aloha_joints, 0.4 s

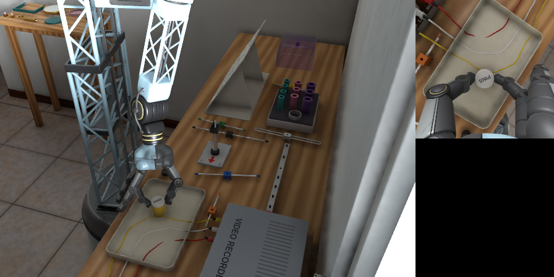R joints 56 72 -16 111 -18 -26 121, 255 -598 61, 9 -38 -92, -95 -32 4, 37, tips 0 -32 175, 30 108 171, 0 29 177, -30 111 167. Torso joints 804. Camera 499 -1423 937, -9 79 -61, 99 11 0
[0.973, 1.252, -0.281, 1.937, -0.322, -0.448, 2.118, 0.24, 0.000, -0.032, 0.175, 0.030, 0.108, 0.171, 0.000, 0.029, 0.177, -0.030, 0.111, 0.167, 0.804]

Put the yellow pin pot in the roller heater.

[0.959, 1.208, -0.296, 1.973, -0.358, -0.444, 2.146, 0.15, 0.000, -0.025, 0.173, 0.030, 0.108, 0.170, 0.000, 0.018, 0.174, -0.030, 0.098, 0.175, 0.805]
